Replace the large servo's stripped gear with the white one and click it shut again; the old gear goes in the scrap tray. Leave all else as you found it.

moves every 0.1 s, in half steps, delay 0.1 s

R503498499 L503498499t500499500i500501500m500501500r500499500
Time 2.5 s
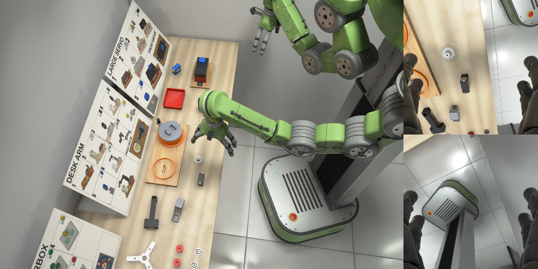C560 R565782535500600500554500584126t518426647i518574647m482574647r482426647e604748475 L505782408500600501593501463126t518574647i518426647m482426647r482574647e576747390

R491496500500494504500t500506500i500494500m500494500r500506500 L504496495499504506500t500494500i500506500m500506500r500494500
R476494504500486509500t500512500i500489500m500489500r500511500 L506494487498510514500t500488500i500512500m500512500r500488500
R458490509502468514500t500504501i500494502m500494502r500506502 L506492483495522520500t500489500i500512500m500512500r500488500e530520492
R441484513505450518500t500512503i500481504m500481504r500519504 L506492483493536519500t500491500i500511500m500511500r500489500e535518492
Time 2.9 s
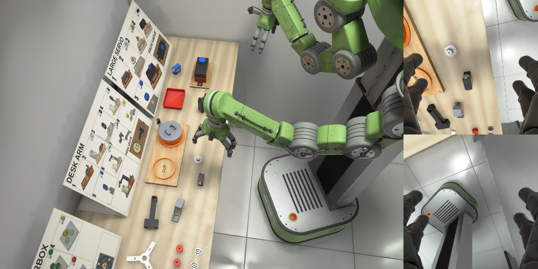C560 R561782536496600500547502588115t518435647i518565647m482565647r482435647e603748476 L506782407493600501590507458114t518565647i518435647m482435647r482565647e578749390

R427476515509428519500t500500499i500498499m500498499r500502499 L507492484489552519500t500494500i500511500m500511500r500489500e532518493
R415468518514408522500i500501498m500501498r500499498 L506492483485566519500t500495500i500511500m500511500r500489500e535518492
R403464515520396524500t500498498i500505497m500505497r500495497 L506492483481578518500t500495500i500511500m500511500r500489500
R395464509526394525500t500505501i500493501m500493501r500507501 L507492481475586515500t500493500i500511500m500511500r500489500
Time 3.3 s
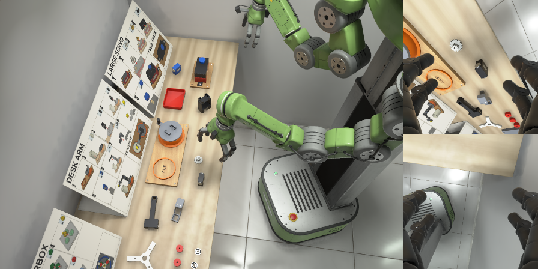C560 R544776540481598500491498600109t518436647i518561648m482561648r482439648e598748483 L506780403478598498563513424092t518557647i518448647m482448647r482552647e586753388

R395468498530394525500t500518502i500474501m500474501r500526501 L507494481472588513500t500492500i500511500m500511500r500489500
R398476488534394522500t500500499i500502499m500502499r500498499 L507492481470588513500t500491500i500512500m500512500r500488500
R405482476537396519500i500509498m500509498r500491498e474500508 L507492481467588514500t500491500i500512500m500512500r500488500e518508495
R413486464539398516500t500490498e478496499 L507492481464588512500t500491500i500512500m500512500r500488500
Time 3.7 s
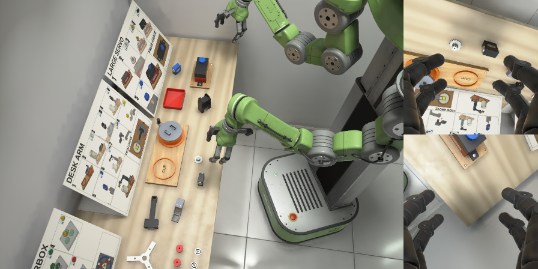C560 R521771539466594501426473561091t518444648i518551648m482551648r482449648e590749490 L506778399466594497502497400070t518547647i518461647m482461647r482539647e593756386

R421488453542400513500 L506492483463586509500t500492500i500505500m500505500r500495500
R425492443544400509500 L506492483459584508500t500490500i500505500m500505500r500495500
R430496433545400507500 L507492481457584507500t500488500i500504500m500504500r500496500
R434498423546400506500 L506492483458584505500t500497500i500507499m500507499r500493499
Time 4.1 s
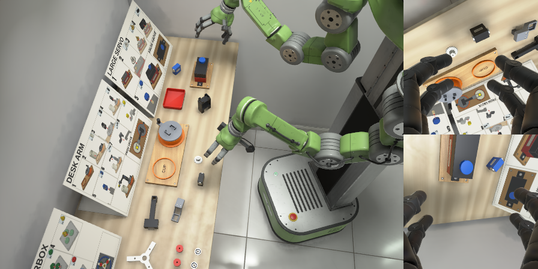C560 R503769529459591501410459485108t518438646i518562647m482562647r482438647e585748489 L507777396457590495444469423050t518535647i518470647m482470647r482530647e599757385

R440496415548400506500 L504492482457584502500t500489497i500519495m500519495r500481495
R447496410548402506500 L505492480455582502500t500498500i500502500m500502500r500498500
R456498405548404505500 L505490480453582501500t500490498i500508498m500508498r500492498
R464498406549404503500 L507490481452582500500t500501501i500491502m500491502r500509502
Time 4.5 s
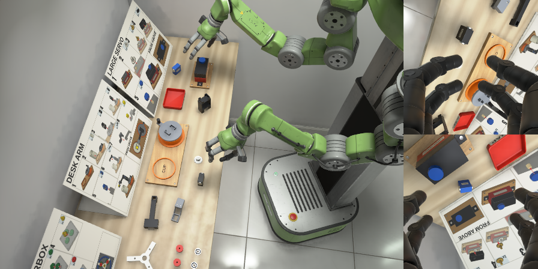C560 R490769511455589501449475418108t518438646i518562647m482562647r482438647e582748484 L507775392452588494414452483030t518527646i518480645m482480645r482520645e603757383

R473498406549404503500 L506492483453582498500i500493501m500493501r500507501
R479500407549404503500 L506492483453582496500
R484500405547404502500 L504492482454582494500
R492502402548404500500 L504492482452582494500
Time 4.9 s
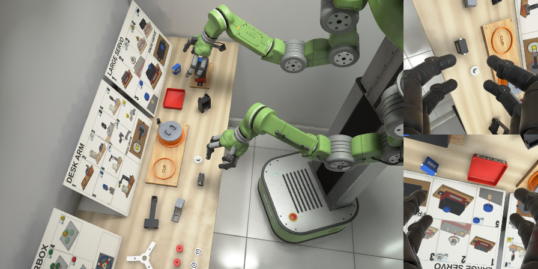C560 R484769491453588501518511402108t518438646i518562647m482562647r482438647e581747479 L508773388450586494424460551037t518527646i518474646m482474646r482526646e606756382

R499502401548404500500 L503492484454578494500
R505502399547404502500 L505490485458572496500
R513504400547404502500 L504492486464562497500
R518502403547402502500 L503494488471550496500
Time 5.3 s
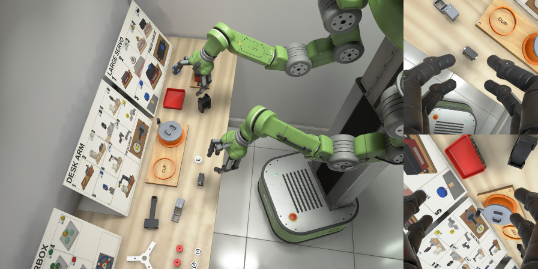C560 R483770469453588500575540447108t518438646i518562647m482562647r482438647e583746473 L508772385450586494464486592038t518527647i518473646m482473646r482527646e607753381

R527504407547402502500 L503494488479534497500
R537504414547404504500 L505494489487522499500
R548506423545404503500e530506492 L503496493494512499500
R556506431545402503500e530510496
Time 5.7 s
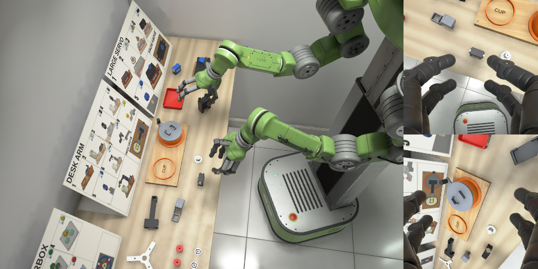C560 R491772448452588497582546534108t518438646i518562647m482562647r482438647e590746469 L508771383450587494488500599038t518527647i518473646m482473646r482527646e608752380

R560506442547404504500e535510501
R563506450546404506500e541506508 Le501496498
R563506454544404505500e539508511 L503498499
R560506459543404507500e536504512
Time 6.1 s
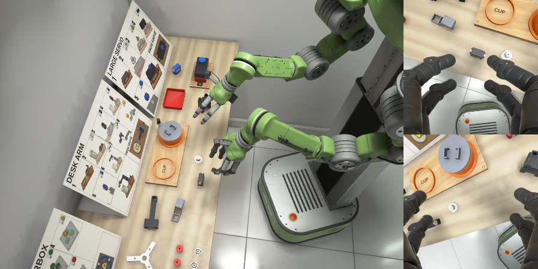C560 R502773437452588494541529587108t518438646i518562647m482562647r482438647e596748470 L508771383450587494488500599038t518527647i518473646m482473646r482527646e608752380

R555508466539412507500e533504515
R549508474532428506500e529506513
R540510481521448503500e523506513
R531508486511466501500e517504510
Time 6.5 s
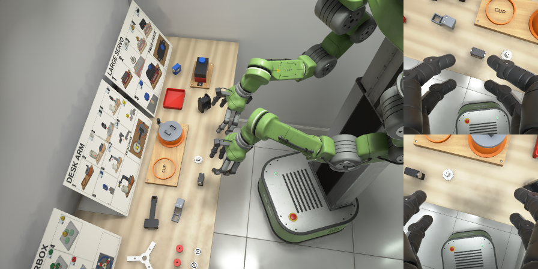C560 R513775431453588489483503599108t518438646i518562647m482562647r482438647e604749473 L509771382450587494488500599038t518527647i518473646m482473646r482527646e608752380

R519506491504482500500
hold
L502498501
hold
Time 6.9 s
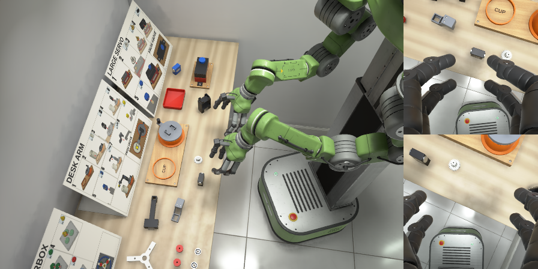C560 R517776429454588487472500596108t518438646i518562647m482562647r482438647e606749475 L508771382450587494488500599038t518527647i518473646m482473646r482527646e608752380

hold
hold
hold
R504498500 L504498500
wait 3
B501500497
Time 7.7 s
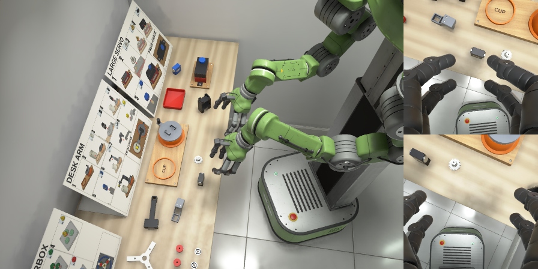C560 R517776429454588487472500596108t518438646i518562647m482562647r482438647e606749475 L509771382450587494488500599038t518527647i518473646m482473646r482527646e608752380

B502499489
B504499477
B505498465
B507497455
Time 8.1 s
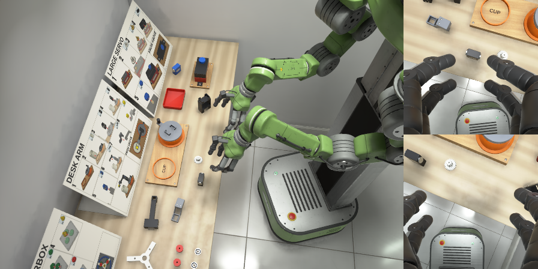C560 R516776433454588488475500597108t518438646i518562647m482562647r482438647e607749476 L506771387450587496491500600038t518527647i518473646m482473646r482527646e605752381

B509496446
B511496437
B511496431
B512495426
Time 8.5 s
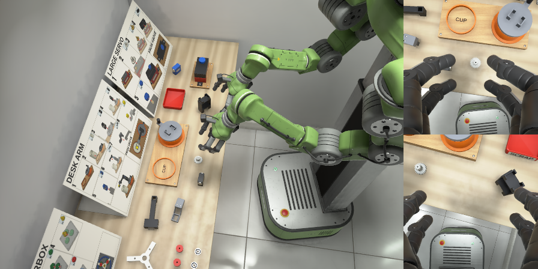C560 R514776452453588496491500600108t518438646i518562647m482562647r482438647e610749480 L497771408450587503507500600038t518527647i518473646m482473646r482527646e594752387

B513495422
B513495420
B513494421
B513494423
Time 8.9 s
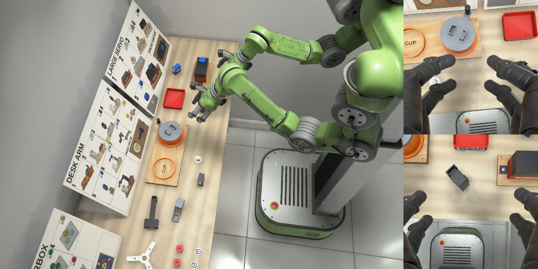C560 R516776481453588507514500599108t518438646i518562647m482562647r482438647e617749486 L490771441452587515529500596038t518527647i518473646m482473646r482527646e579752399

B512495427
B511496432
B510496440
B508497448
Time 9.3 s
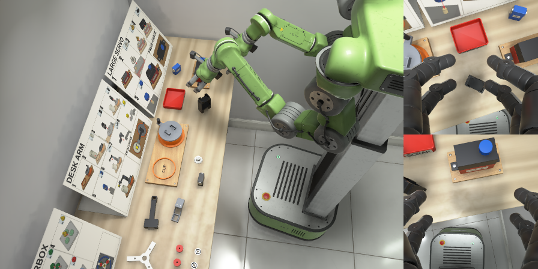C560 R526776509456588517537500593108t518438646i518562647m482562647r482438647e625749491 L491771478457587526551500586038t518527647i518473646m482473646r482527646e567752416

B507497457
B505498468
R501498498 B503499480
B501500491
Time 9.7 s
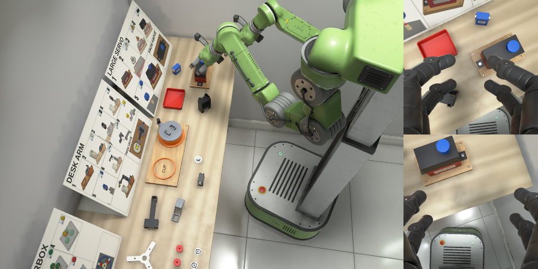C560 R532776521458588522547500588108t518438646i518562647m482562647r482438647e629749492 L494771494460587530561500580038t518527647i518473646m482473646r482527646e563752422

hold
L502498496
hold
hold
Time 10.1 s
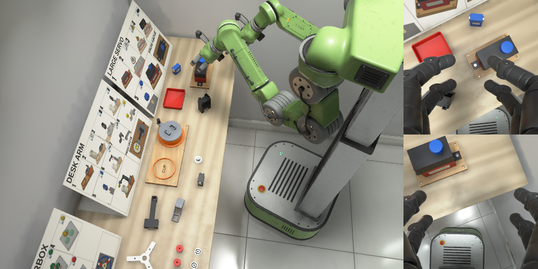C560 R533776523459588523548500588108t518438646i518562647m482562647r482438647e629749492 L495770496461587531562500579038t518527647i518473646m482473646r482527646e563752423

hold
R503500523 L507506519497504497500
R504498548 L512512536495506496500
R504498568 L515516553494508493500
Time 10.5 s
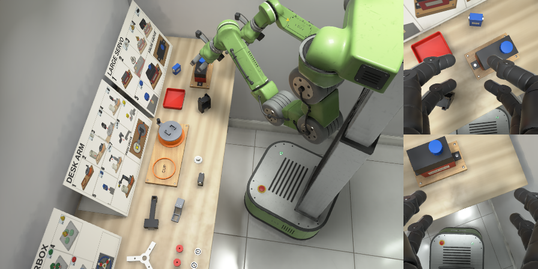C560 R533776524459588523548500588108t518438646i518562647m482562647r482438647e629749492 L495771497462587531563500578038t518527647i518473646m482473646r482527646e562752425

R504500577500498500500 L518520561493510492500
R505504571 L519520564493512492500
R506510558 L519522559493512490500
R506520531 L515526544494508493500
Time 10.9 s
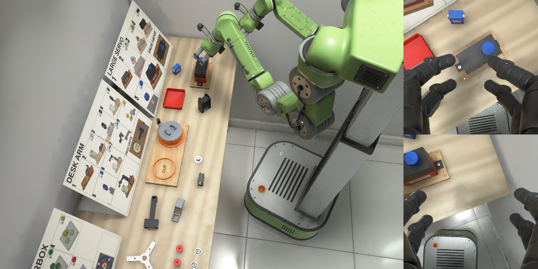C560 R534776540458588522547500588108t518438646i518562647m482562647r482438647e624749494 L499776510469591528568501573038t518527647i518473646m482473646r482527646e558749434

R502526510 L510532527497506497500
R501518498 L507532510
L504526500
L502514496
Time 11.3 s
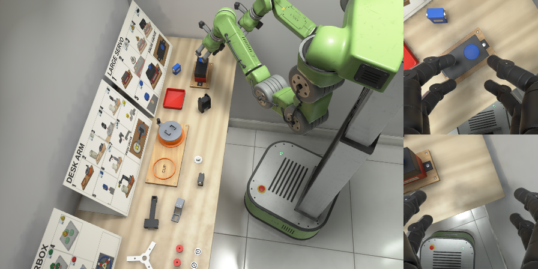C560 R534781544458588522547500588108t518438646i518562647m482562647r482438647e624751494 L501783517473593526571501570038t518527647i518473646m482473646r482527646e557750438

hold
hold
L501500498
L500500500501500498500
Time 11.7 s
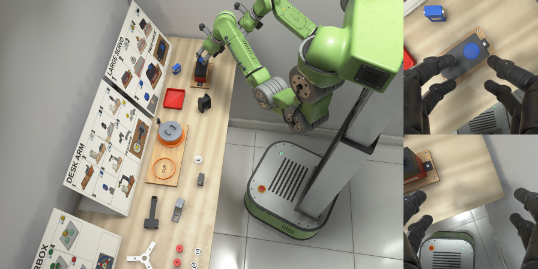C560 R534781544458588522547500588108t518438646i518562647m482562647r482438647e624751494 L501784517473593527571500570038t518527647i518473646m482473646r482527646e557750438

L497502501495500496500
L495506502491500491500
L493508506488500488500
L492512507487500485500
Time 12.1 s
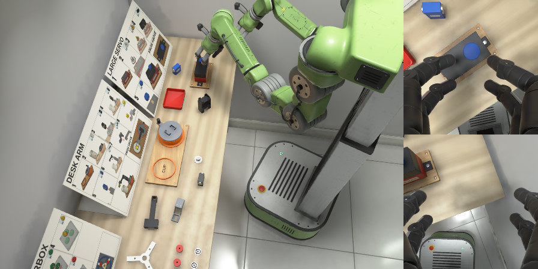C560 R534781544458588523547500588108t518438646i518562647m482562647r482438647e624751494 L500786517478595522571500570038t518527647i518473646m482473646r482527646e555748440

L492512507487500485500
L493514506485500484500
L493514506486500487500
L493518506488500488500
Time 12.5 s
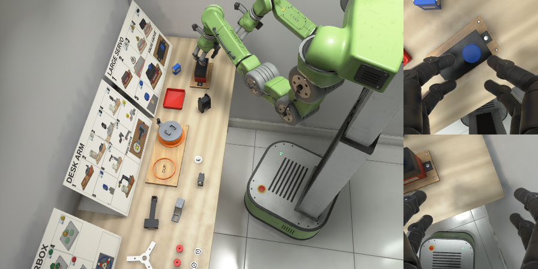C560 R534781544458588523548500588108t518438646i518562647m482562647r482438647e624751494 L499789519489599512571500570038t518527647i518473646m482473646r482527646e549743448

L497526503491500491500
L500532500495500496500
L503530499
L501520498
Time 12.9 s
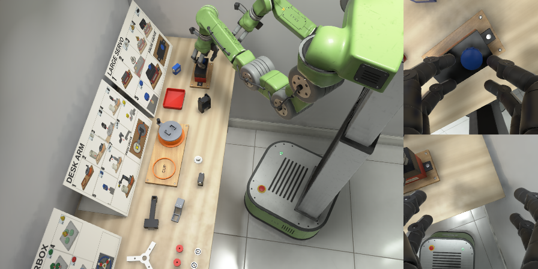C560 R534781544458588522548500588108t518438646i518562647m482562647r482438647e624751494 L498796520494600506571500570038t518527647i518473646m482473646r482527646e545740452

L501508498
hold
hold
Lt500497500i500502500m500502500r500498500
Lt500492500i500508500m500508500r500492500
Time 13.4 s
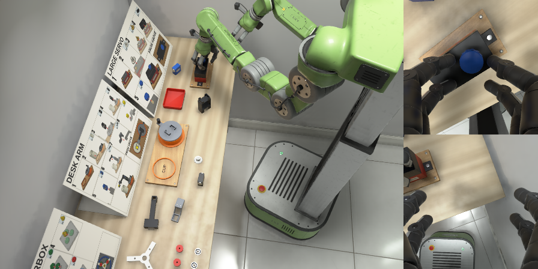C560 R534781544458588522547500588108t518438646i518562647m482562647r482438647e624751494 L498797520494600506571500570038t518527647i518473646m482473646r482527646e545741452

Lt500494500i500505500m500506500r500495500
Lt500494498i500510497m500511497r500490497
Lt500485494i500522492m500522492r500479492
Lt500477490i500533485m500532485r500468485
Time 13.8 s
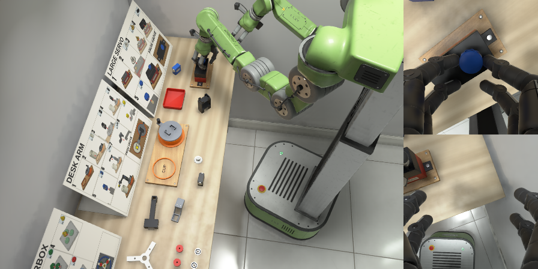C560 R534781544458588522547500588108t518438646i518562647m482562647r482438647e624751494 L498798520494600506571500570026t518521646i518479646m482482645r482518645e545741452

Lt500476490i500532485m500526487r500473487
Lt500475489i500533484m500518491
Lt500475489r500482491
hold
hold
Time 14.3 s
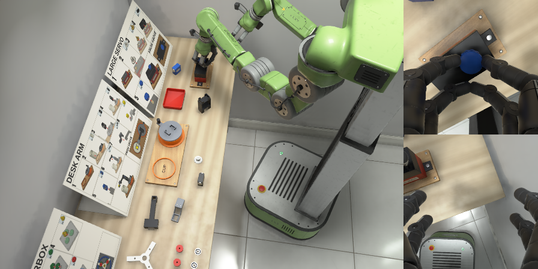C560 R534781544458588522547500588108t518438646i518562647m482562647r482438647e624751494 L498797520494600506571500570022t518519646i518481646m482495641r482505641e545741452

L502496496
L502494496
L499492497
L499490497
L501488498
